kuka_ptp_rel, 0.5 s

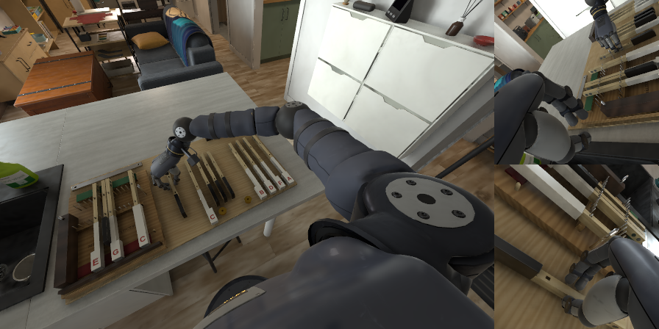R joints 72 26 -89 77 103 -49 -48, 550 -8 944, 0 4 -100, 5 100 4, 14, tips 15 33 124, 24 61 126, 6 61 125, -10 41 66, -21 39 59. L joints 73 75 -68 70 137 -80 -78, 520 441 1132, 11 -27 -96, -35 89 -29, 14, tips 15 -32 124, 23 -61 125, 6 -61 125, -10 -40 66, -21 -39 59. Torso joints 795. Base. Camera 113 -41 1499, 51 -34 -79, -55 -83 0

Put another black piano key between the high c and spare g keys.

R: PTP_REL {A1 -0.46, A2 -0.18, A3 -0.04, A4 -0.29, A5 -0.19, A6 0.29, A7 -0.24}
R: GRIP(8.0)
R: SET_thumb({thumb_x 0.0, thumb_y 4.0, thumb_z 0.0})
R: SET_index({index_x 0.2, index_y -5.4, index_z 0.7})
R: SET_middle({middle_x 0.0, middle_y -4.1, middle_z 0.0})
L: GRIP(13.9)
